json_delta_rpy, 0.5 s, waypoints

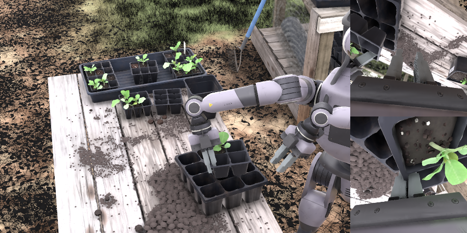R 510 -370 161, 21 43 -88, -63 75 21, 8. L 455 -170 220, 31 -43 -85, 53 82 -22, 26. Camera 1716 275 1289, -69 -45 -56, -53 85 -2

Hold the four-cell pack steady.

{"right": {"position": {"x": 30.9, "y": 106.6, "z": 0.0}, "rotation": {"roll": 0.1, "pitch": 0.0, "yaw": 15.3}, "grip": 0.00}, "left": {"position": {"x": 0.0, "y": 0.0, "z": 0.1}}}
